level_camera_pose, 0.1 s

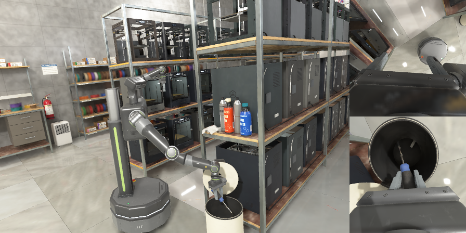R 213 834 1306, 6 100 -6, -86 2 -51, 33. L -126 171 2262, 0 100 0, 8 0 -100, 110. Camera 1250, -2 20 98, 100 10 0
R553709577506600494414502449033 L469543815500600500508500400110

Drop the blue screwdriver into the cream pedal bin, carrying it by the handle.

R553709577506600494414502449070
